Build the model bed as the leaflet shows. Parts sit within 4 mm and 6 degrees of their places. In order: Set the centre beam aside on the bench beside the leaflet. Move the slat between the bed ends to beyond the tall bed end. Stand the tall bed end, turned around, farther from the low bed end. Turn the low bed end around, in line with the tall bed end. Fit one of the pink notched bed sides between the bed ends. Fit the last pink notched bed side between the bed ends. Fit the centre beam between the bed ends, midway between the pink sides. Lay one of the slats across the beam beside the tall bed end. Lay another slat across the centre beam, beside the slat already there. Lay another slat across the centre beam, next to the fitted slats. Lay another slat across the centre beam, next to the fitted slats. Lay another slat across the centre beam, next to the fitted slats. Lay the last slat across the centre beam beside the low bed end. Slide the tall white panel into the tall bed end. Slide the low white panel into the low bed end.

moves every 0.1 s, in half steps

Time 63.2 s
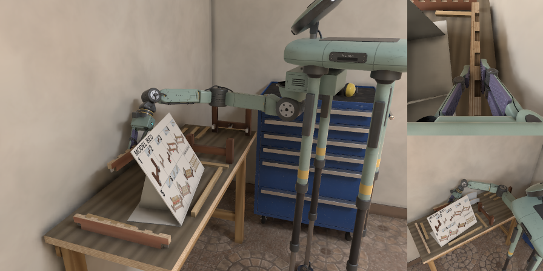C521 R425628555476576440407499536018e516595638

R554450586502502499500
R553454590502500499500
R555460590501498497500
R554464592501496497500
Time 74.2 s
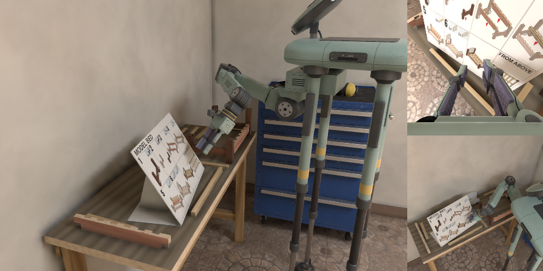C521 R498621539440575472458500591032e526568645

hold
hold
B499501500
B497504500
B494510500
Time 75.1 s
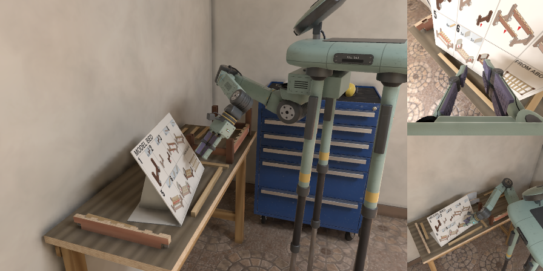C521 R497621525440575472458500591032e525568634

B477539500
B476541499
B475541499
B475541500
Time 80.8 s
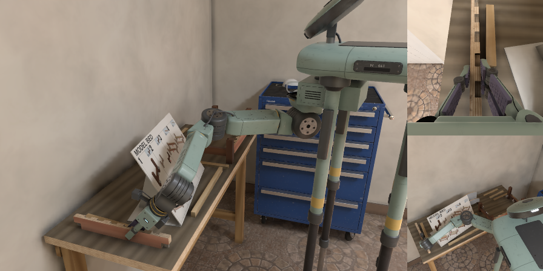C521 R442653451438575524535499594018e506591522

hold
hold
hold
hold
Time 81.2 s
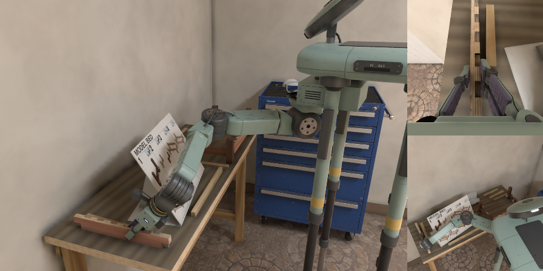C521 R442653451438575524535499594018e506591522

R500478500
R500454500
R500424500
R503410501
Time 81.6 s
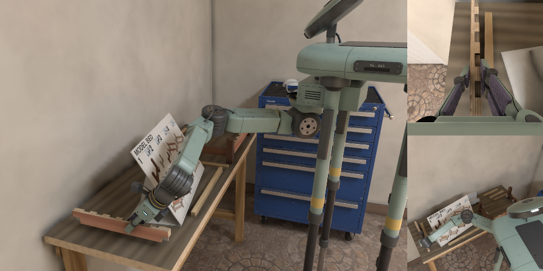C521 R442647452438575523535499594018e506587523

R502394506
R502386510500498500500
R503386512
R504386516501498502500
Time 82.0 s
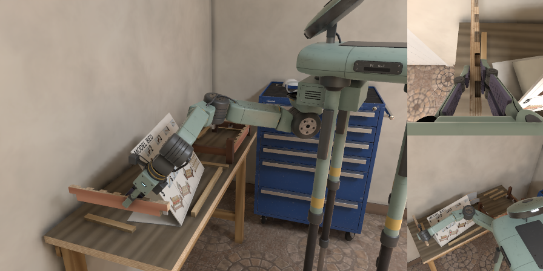C521 R442623453438575522534500594018e508575526

R506386519
R506390525
R508390534500498500500
R511390541
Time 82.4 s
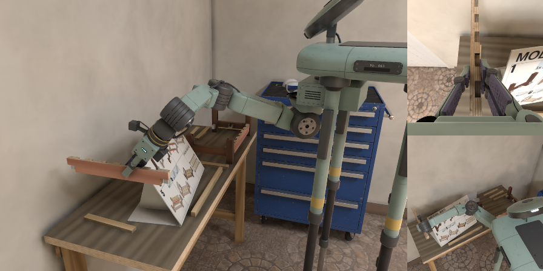C521 R444599458437575522532500595018e511564530

R513398551
R514408559501500502500
R518418573e512468560
R521430585501502502500e508482570
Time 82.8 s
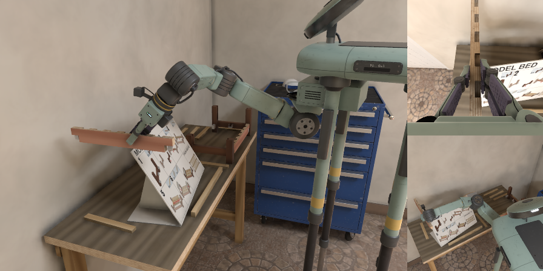C521 R447580470437575521532500595018e514554541

R524446596503506501500e510486580
R524464603503506501500e516486589
R526480606501508502500
R526490613500510500500
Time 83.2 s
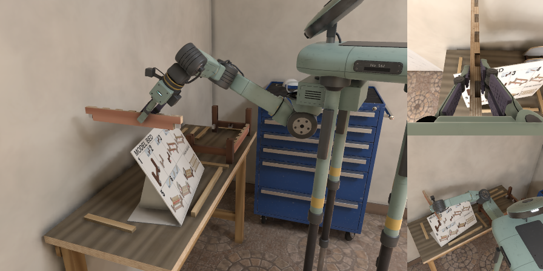C521 R451571488436574523534500594018e517551560

R526500613500510500500
R527508615502510499500
R526514613502512499500
R526518613500514500500e535518587
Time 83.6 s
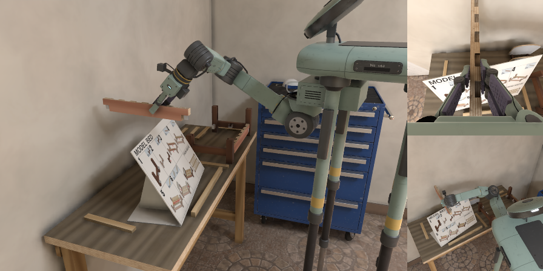C521 R457571512438573527540500592018e524552579

R524520614500514500500e539524586
R524522614499514498500e550514583
R525522611501516497500e557504573
R526520613499518498500e558510571
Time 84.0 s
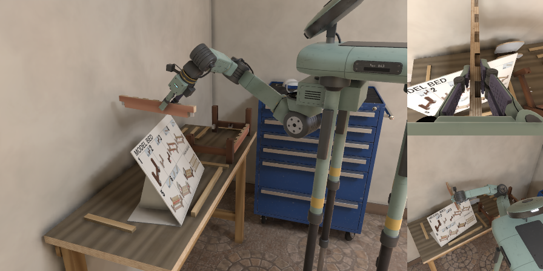C521 R463576538441574534550500587018e534555597

R526520613499520498500e554518566
R525518611499522498500e551520559
R526518608499526498500e550518551
R528522608498528496500e550520546
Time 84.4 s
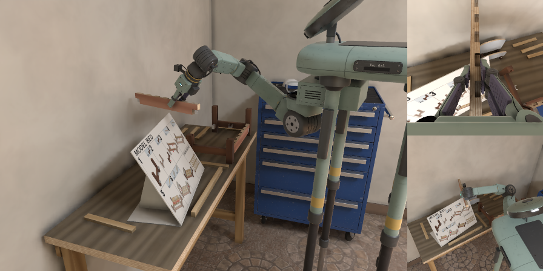C521 R468580561448575541563500578018e546559610

R528526612498532496500e554512540
R528526608499534498500e555502533
R529530605500538500500e551502528
R528532597500540500500
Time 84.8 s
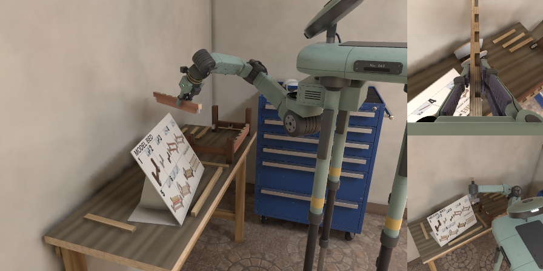C521 R474586584461576552580500560018e557561617

R526538591499540498500e539494514
R526540587500540500500e540480507
R527538580503540501500
R525538574503538501500
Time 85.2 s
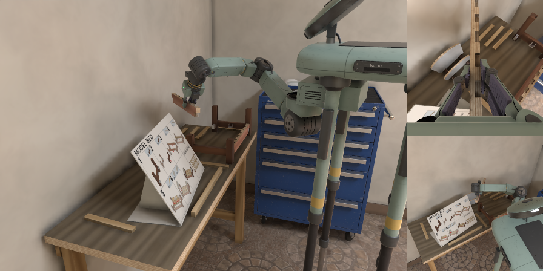C521 R479593600475576559592500539018e564559620

R525544574500540500500
R524546572500540500500
R525546570502540499500
R524546566503538501500e503504503
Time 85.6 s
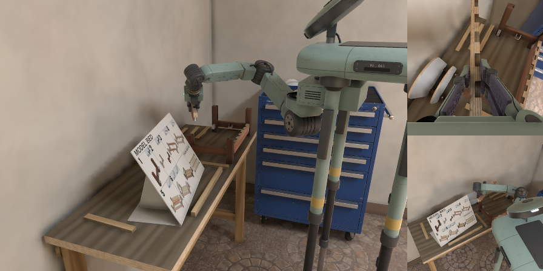C521 R485603617496576565600500507018e566563622

R523548564503538501500e504494498
R522550562503538501500e498502501
R521554560502538499500
R521554554504536498500
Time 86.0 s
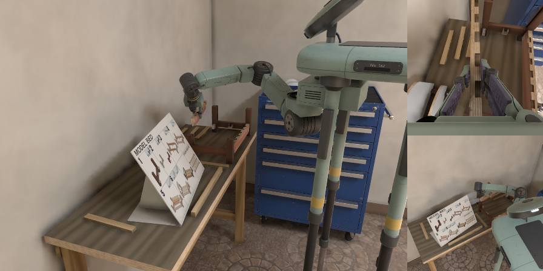C521 R490614630514575564598500479018e566564623

R515548541502526499500e492512501
R510538528502518499500e496494495
R505520513e498490494
Re499496498
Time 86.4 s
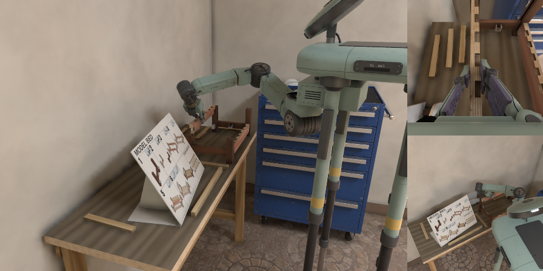C521 R492622637524575562594500465018e564565622

hold
hold
R501512502
R502524504
